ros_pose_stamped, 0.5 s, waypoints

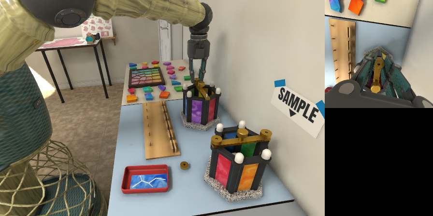R 859 13 174, 0 0 -100, 99 -15 0, 23. Camera 650 -689 480, 7 84 -53, 99 -11 -5
pose: {position: {x: 0.8592, y: 0.0135, z: 0.1736}, orientation: {x: 0.757, y: 0.654, z: -0.003, w: 0.000}}
gripper: {position: 0.0226}

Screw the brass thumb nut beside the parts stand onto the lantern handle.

pose: {position: {x: 0.8596, y: 0.0130, z: 0.1728}, orientation: {x: 0.987, y: 0.161, z: -0.002, w: 0.005}}
gripper: {position: 0.0133}
